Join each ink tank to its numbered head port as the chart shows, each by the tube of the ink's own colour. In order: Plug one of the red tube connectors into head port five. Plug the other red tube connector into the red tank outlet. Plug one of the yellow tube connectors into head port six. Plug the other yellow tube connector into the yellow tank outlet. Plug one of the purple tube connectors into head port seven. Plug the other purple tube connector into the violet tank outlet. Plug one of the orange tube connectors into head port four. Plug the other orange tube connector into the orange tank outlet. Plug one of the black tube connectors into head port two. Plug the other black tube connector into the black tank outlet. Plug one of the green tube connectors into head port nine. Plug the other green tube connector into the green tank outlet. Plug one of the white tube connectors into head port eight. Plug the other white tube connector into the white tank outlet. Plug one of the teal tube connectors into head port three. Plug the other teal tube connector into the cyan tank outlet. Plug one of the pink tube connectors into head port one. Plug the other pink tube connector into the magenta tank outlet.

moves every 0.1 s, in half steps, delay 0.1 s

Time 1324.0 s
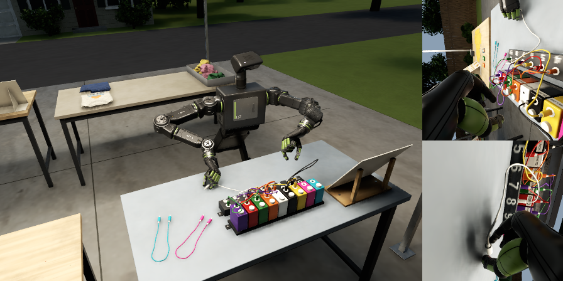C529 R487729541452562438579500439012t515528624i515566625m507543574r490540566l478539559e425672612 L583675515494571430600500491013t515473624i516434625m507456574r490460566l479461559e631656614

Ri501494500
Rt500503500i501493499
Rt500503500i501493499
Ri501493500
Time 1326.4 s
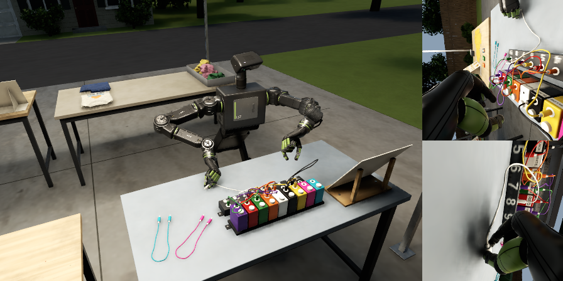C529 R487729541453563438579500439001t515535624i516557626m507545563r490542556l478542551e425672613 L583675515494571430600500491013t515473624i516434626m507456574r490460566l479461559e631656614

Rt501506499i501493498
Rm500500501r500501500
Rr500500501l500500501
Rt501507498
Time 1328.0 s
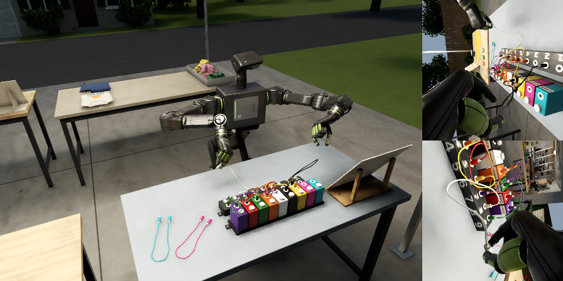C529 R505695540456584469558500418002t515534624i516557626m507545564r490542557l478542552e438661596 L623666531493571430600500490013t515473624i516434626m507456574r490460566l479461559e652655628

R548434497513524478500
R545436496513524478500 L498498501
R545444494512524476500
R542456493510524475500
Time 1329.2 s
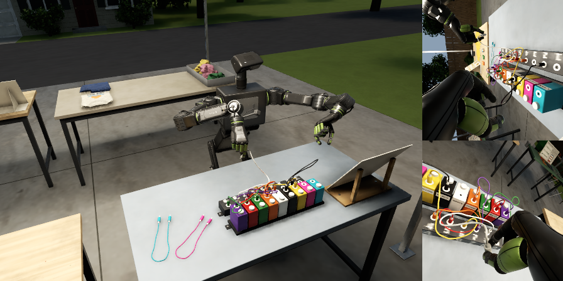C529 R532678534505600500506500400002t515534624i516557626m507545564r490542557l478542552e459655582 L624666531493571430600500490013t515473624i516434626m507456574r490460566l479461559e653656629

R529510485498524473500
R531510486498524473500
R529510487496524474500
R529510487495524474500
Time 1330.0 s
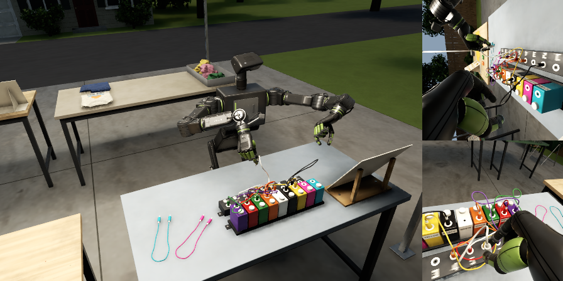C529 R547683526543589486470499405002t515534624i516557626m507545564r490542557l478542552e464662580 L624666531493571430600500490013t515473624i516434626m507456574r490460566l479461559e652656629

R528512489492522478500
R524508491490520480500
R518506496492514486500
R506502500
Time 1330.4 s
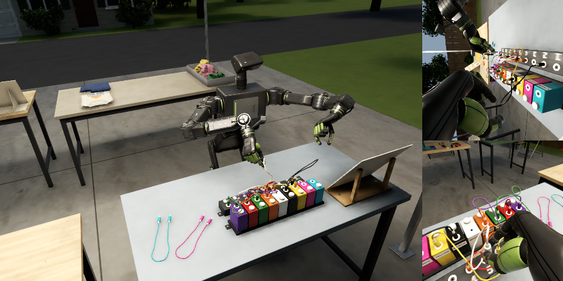C529 R554685523554580473455500411002t515534624i516557626m507545564r490542557l478542552e467667578 L624666531493571430600500490013t515473624i516434626m507456574r490460566l479461559e653655629

R501498502499502498500
hold
hold
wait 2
L494498502
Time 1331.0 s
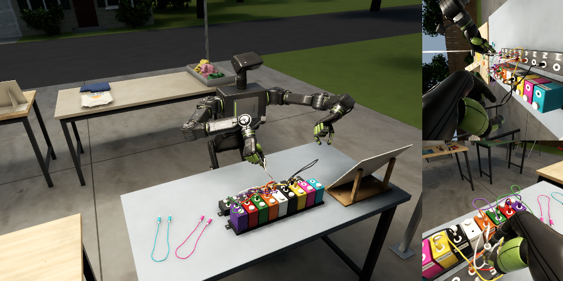C529 R554685523555579471454500411002t515534624i516557626m507545564r490542557l478542552e468668578 L624666531493571430600500490013t515473624i516434625m507456574r490460566l479461559e653655629

hold
hold
hold
R504500481500508500500
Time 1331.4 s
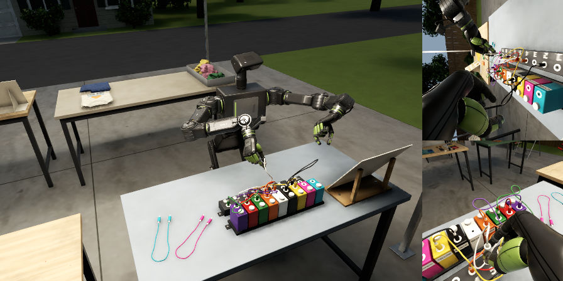C529 R554685523555579471454500411002t515534624i516557626m507545564r490542557l478542552e468668578 L624666531493571430600500490013t515473624i516434625m507456574r490460566l479461559e653655629

R509502460497518499500
R513504444497526499500
R516506436497530497500t501508498
R518506433497530497500l501500500
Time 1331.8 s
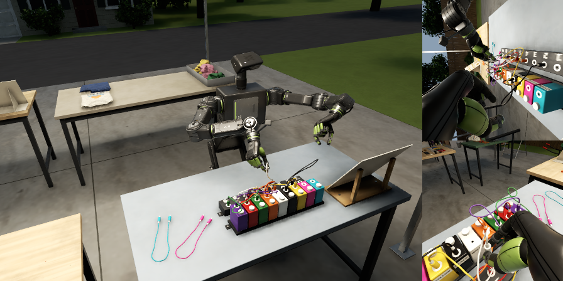C529 R557686510550578461439500421002t515534624i516557626m507545564r490542557l478542552e479668576 L624666531493571430600500490013t515473624i516434626m507456574r490460566l479461559e653655629

R516510434497528497500t502510497i502491497
R516524445497520499500t502511496i502489496
R519542459497512499500t502512496i502487496m500500499r500501499l500500499
R522544479t502513495i502486495
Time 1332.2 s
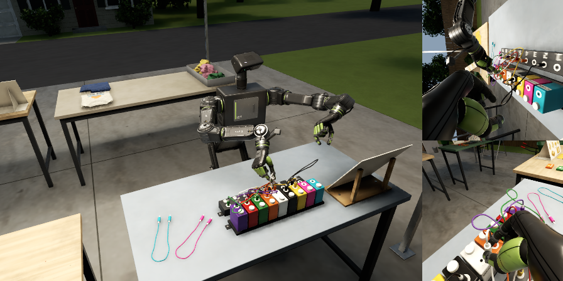C529 R560690499545577454428500430001t515535624i516557626m507545564r490542557l478542552e490669575 L624666531493571430600500490013t515473624i516434626m507456574r490460566l479461559e653655629

R522536496t502515495i503484494e528508500
R513518501t501512496i502487495e517500500
Rt501507498i501491497e509504501 L497498503
Rt501506499i500493498
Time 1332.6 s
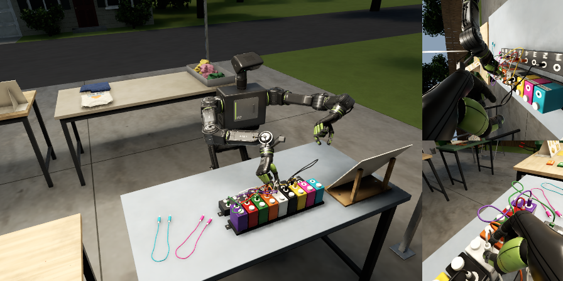C529 R564697496544576453427500431001t515535624i516557626m507545563r490543556l478542551e495671575 L624666531493571430599500490013t515473624i516434626m507456574r490460566l479461559e653655629

R499498503t501506498m500500501l501500501
R499498503r500499501
R501502504
R501508504
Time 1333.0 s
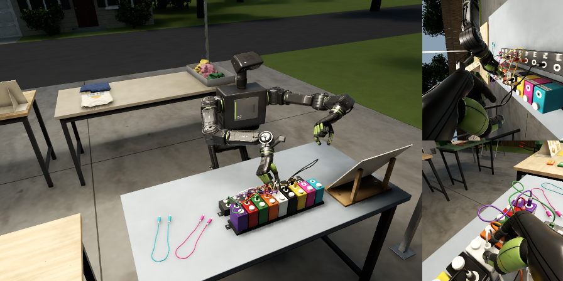C529 R564697497544576453427500431001t515535624i516558626m507545564r490543557l478542552e496672575 L624666531493571430600500490013t515473624i516434626m507456574r490460566l479461559e653655629

R501508502
R498506501
R497506503
R497508503
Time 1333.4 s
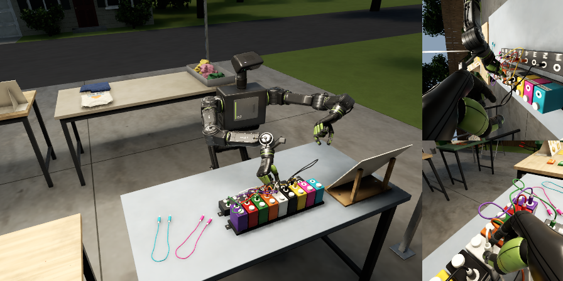C529 R565699497544576453427500431001t516535624i516558626m507545564r490542557l478542552e496673575 L624666531493571430600500490013t515473624i516434626m507456574r490460566l479461559e653655629

hold
Rt500508498i501491497
Rt500509497i502489496r500501499
Rt500511497i502488496l500500499
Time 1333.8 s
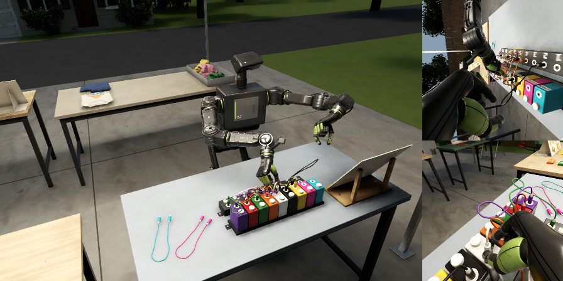C529 R565699497544576452427499431001t517535624i516558626m507545564r490542557l478542552e496674575 L624666531493571430600500490013t515473624i516434626m507456574r490460566l479461559e653655629

Rt500513496i503486495m500500499
R498506501t500515495i503484494
R498508501
hold
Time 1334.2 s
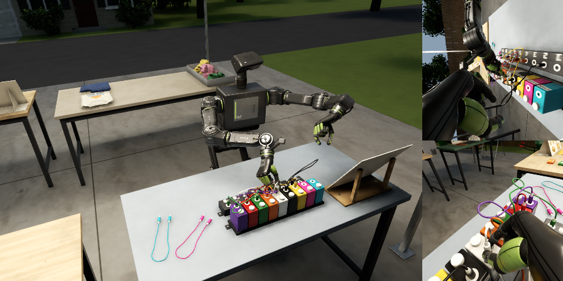C529 R565700497544576452427499431001t517535624i517557626m507545563r490543556l478542551e496674575 L624666531493571430600500490013t515473624i516434626m507456574r490460566l479461559e653655629

R498508501t499514495
hold
hold
R498494501
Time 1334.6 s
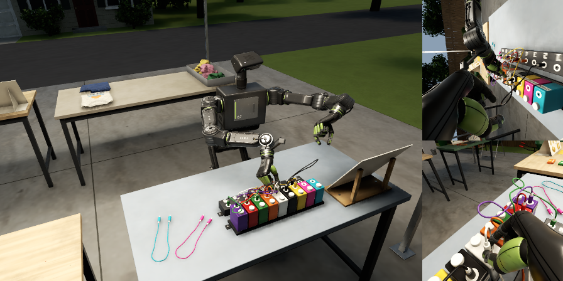C529 R565700497545576452427499431000t517536623i517557626m507545563r490543556l478542551e496674575 L624666531493571430600500490013t515473624i516434626m507456574r490460566l479461559e653655629

R498484501
R498484501
Rt501509498i501488496r500500499
Rt501505499i500492498
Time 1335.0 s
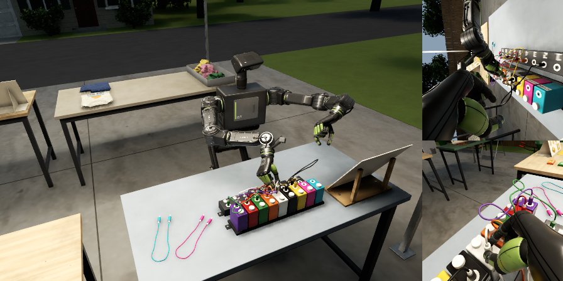C529 R565698497544576453427500431000t515536623i517557626m507545563r490543556l478542551e496673575 L624666531493571430599500490013t515473624i516434626m507456574r490460566l479461559e653655629

Rm499500501r499500500
Ri500493497r500500501l500500501
hold
hold
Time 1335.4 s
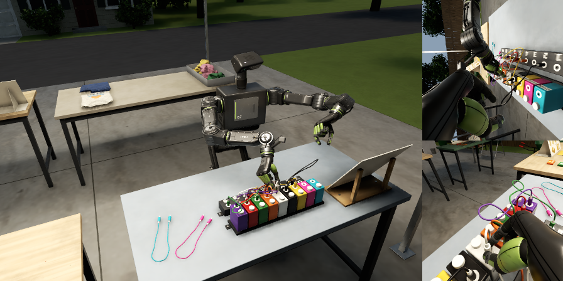C529 R565698497544576453427500431001t515534624i516557626m506545564r490543556l478542551e496673575 L624666531493571430600500490013t515473624i516434626m507456574r490460566l479461559e653655629

R496498501
hold
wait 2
R496500501
R496500500
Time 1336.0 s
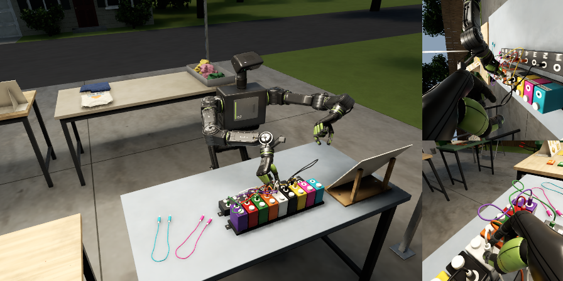C529 R564698497544576453427500431002t515534624i516557626m506545564r490543557l478542552e496673575 L624666531493571430599500490013t515473624i516434626m507456574r490460566l479461559e653655629

R496502500
R496504501
R497506503
R499506503
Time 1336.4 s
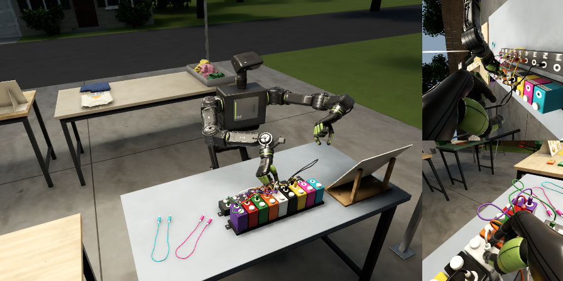C529 R564699496544576453427500431002t515534624i516557626m506545564r490543557l478542552e496673575 L624666531493571430600500490013t515473624i516434626m507456574r490460566l479461559e653655629

R499504503
hold
hold
hold
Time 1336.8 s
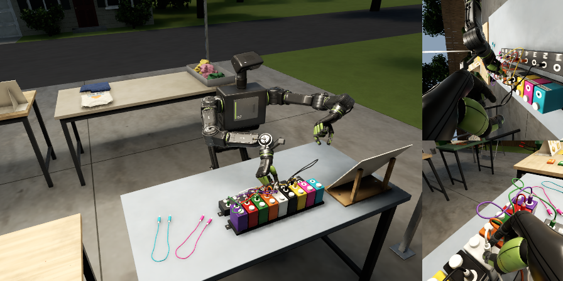C529 R564700496544576453427499431001t515534624i516557625m506545564r490543557l478542552e495674575 L624666531493571430600500490013t515473624i516434625m507456574r490460566l479461559e653655629

R498504501t501510497i502488496m500500501
R498510501t501516494i503482493
R498512501t502521492i505477490m501500500l501500500
R499516503t502524490i505474488m500500499
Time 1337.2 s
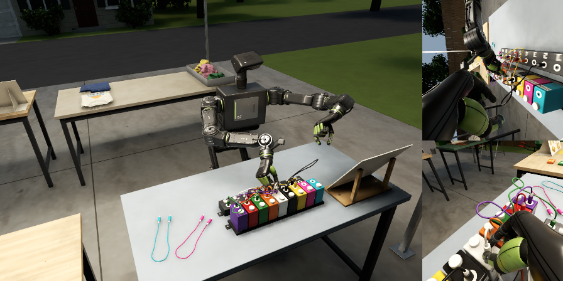C529 R564700496544576453427499431001t516535624i516556625m506545564r490543557l478542552e495674575 L624666531493571430600500490013t515473624i516434626m507456574r490460566l479461559e653655629

R501518502t503527488i506472486r500500499
R501516502t502530486i506469484m500500499l500500499
R501516502t502530486
hold
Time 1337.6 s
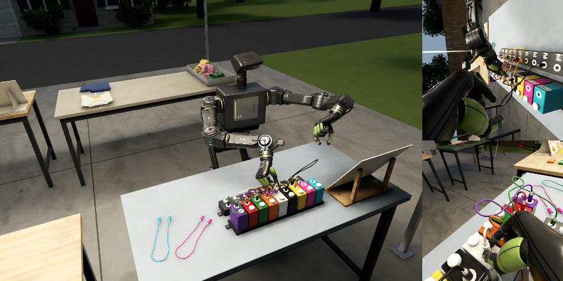C529 R564702496544576452427499431000t517536624i516556625m506545563r490543556l478542551e495675575 L624666531493571430600500490013t515473624i516434625m507456574r490460566l479461559e653655629

Ri506468483
hold
R501512502i506469483
R501506502t501522491i504477489m500500502r500499502l500499501e504492499
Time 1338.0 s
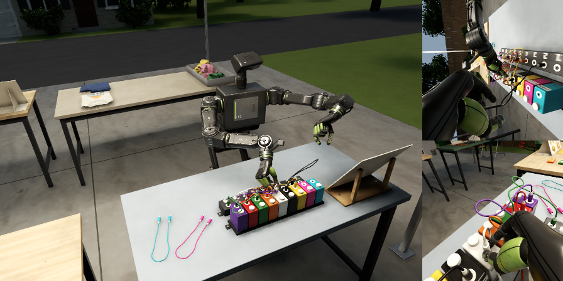C529 R564702496545576452427499431000t517536624i516556625m507545563r490543556l478542551e495675575 L624666531493571430599500490013t515473624i516434626m507456574r490460566l479461559e653655629

R503498501t499506498i501495497m500497504r500499504l501498506e506488498
R505492502t498495501i499507500m500499509r500497507l501498505e510492498
R510486503t498494501i499509500r500498507e513498501
Rt499493501i499508500m499501505l500500502e511496500
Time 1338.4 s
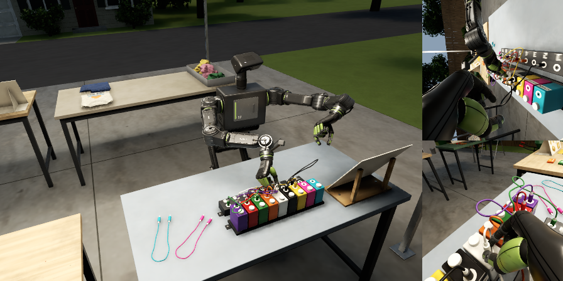C529 R564701496544576453427500431001t516535624i516558625m507543568r490541560l479540555e496674575 L624667531493571430599500490013t515473624i516434626m507456574r490460566l479461559e652655629

Rt499496500i499505500
R497496503t500499500i500501500m500500502r500500502l500500502
Ri500499500
Rm500500501l500500502
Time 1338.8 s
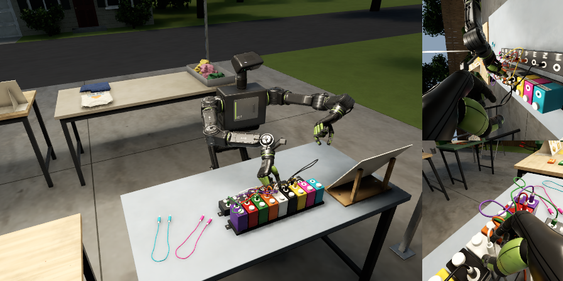C529 R565700496544576453427500431011t515529624i515566625m506544573r490540565l478539557e497673575 L624666531493571430600500490013t515473624i516434626m507456574r490460566l479461559e653655629

hold
Rt500506500i500496500
R496496501
R494496500t500506500i500495500l501500500
Rt500505500i500495500
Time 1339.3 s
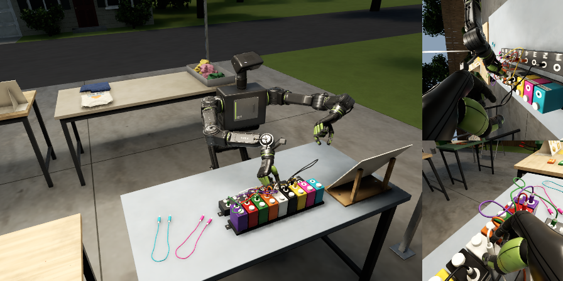C529 R565700496544576453427500431005t515533625i515563625m506544574r490540566l478539559e497673575 L624666531493571430600500490013t515473624i516434626m507456574r490460566l479461559e653655629

Rt500505500i501495500
R499498503t501508497i502492497
R499502503t503524489i505477489m500500497r500500498l500500498
R499508503t505538479i507464479r500500497
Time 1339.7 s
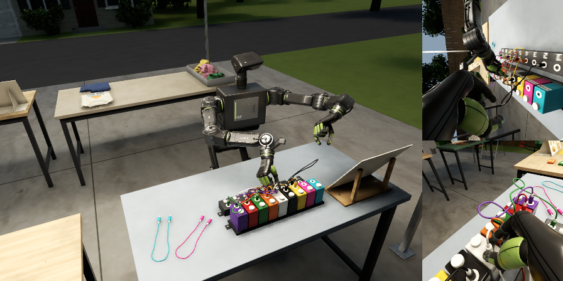C529 R565700496544576453427500431001t515536625i516560626m506544574r490540566l479539559e496673575 L624666531493571430599500490013t515473624i516434625m507456574r490460566l479461559e653655629

R500510504t506541476i509462476m500500497r500500497l500500497
R500514504m500500497r500500497
R500520504m500500497r500500497l501501498
R500524504t505539477m500500497r500500497l501501498
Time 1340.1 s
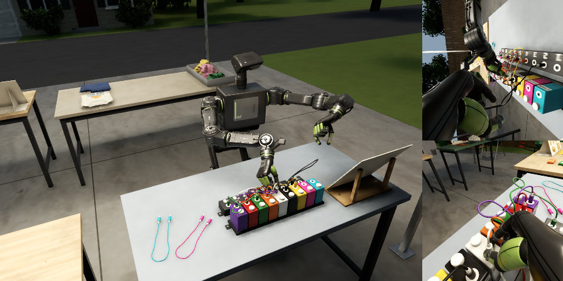C529 R565700496544576452427499431000t516538624i516559625m506544571r490540563l479540556e496674575 L624666531493571430600500490013t515473624i516434626m507456574r490460566l479461559e653655629

R501524504m500500497r500500497l500501498
hold
Rt504537478m500500497r500501497l500500498
R500516504
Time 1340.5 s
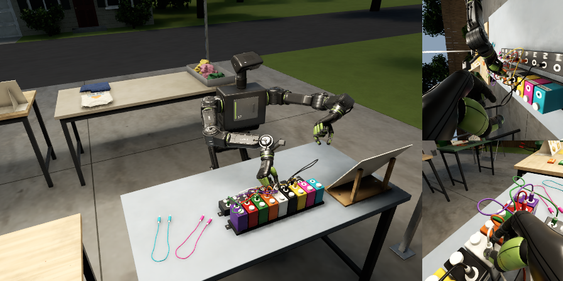C529 R565702496544575452427499431000t516539623i516560625m506544567r491540559l479541554e496675575 L624666531493571430600500490013t515473624i516434626m507456574r490460566l479461559e652655629

R499516503m500500497l500501498
Rr499501499
hold
R498518505
Rm500501499r500502499l500500499
R500518504
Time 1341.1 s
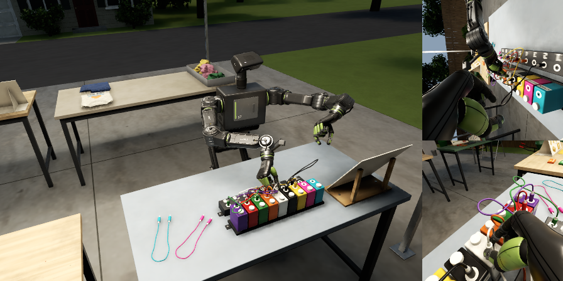C529 R565702497545575452427499431000t516539623i516560625m506544564r490541557l478542552e496675575 L624666531493571430600500490013t515473624i516434626m507456574r490460566l479461559e653655629

R500512504
R499500503
R499496503
R500496504i509460475
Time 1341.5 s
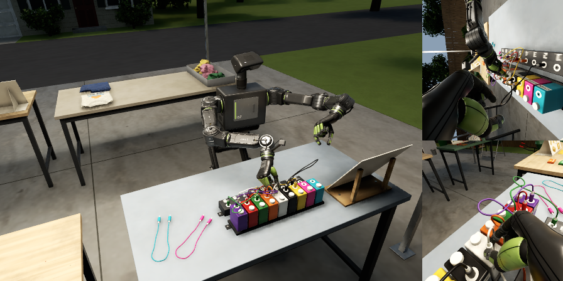C529 R565701496544576452427499431000t516539623i516560625m507545563r490543556l478542551e496674575 L624666531493571430600500490013t515473624i516434625m507456574r490460566l479461559e653655629

hold
hold
Rt502520492i504477491
Rt501500500i500499500
Rt500498500i499502500
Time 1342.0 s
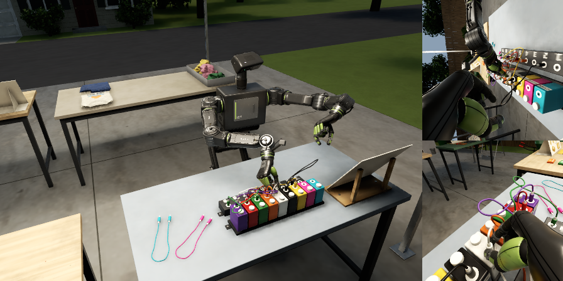C529 R565701497544576453427499431000t515539623i517560625m507545563r490543556l478542551e496674575 L624666531493571430599500490013t515473624i516434626m507456574r490460566l479461559e653655629

Rt500496499i498504499
Rt500491500i499506499m500500502r500499502l500499501
Rt500491501i499507500m500498506r500497503l501498505
Ri499503500m500500506r500498506l500499504
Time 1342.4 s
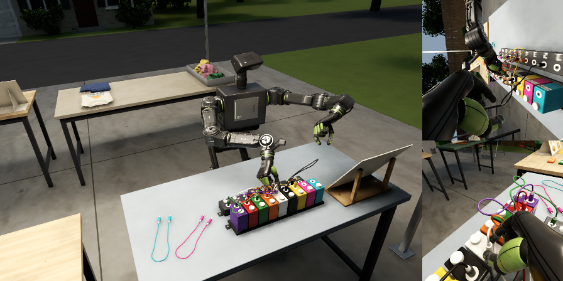C529 R565701497544576453427500431006t516534623i516565625m507545563r490543556l478541551e496674575 L624666531493571430600500490013t515473624i516434625m507456574r490460566l479461559e653655629

Rt499497501i499499501m500500506r500499504l501498504
Rm500500505l501499504
Ri500498500m500499504r500500502l501499504
Rm500499503r500500502
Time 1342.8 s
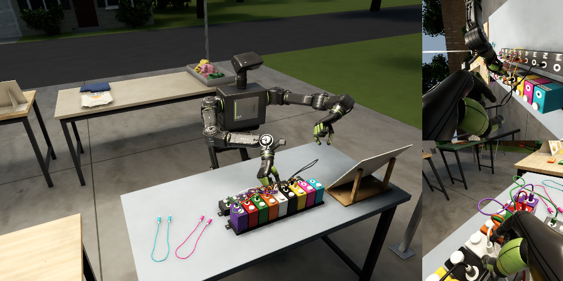C529 R565701497544576453427500431013t515527625i515568626m507544571r490540562l479539556e496674575 L624666531493571430600500490013t515473624i516434626m507456574r490460566l479461559e653655629

Rr500500502
R492492507500496500500r500500502
R484480515500490500500r500500502
R476470522501486502500
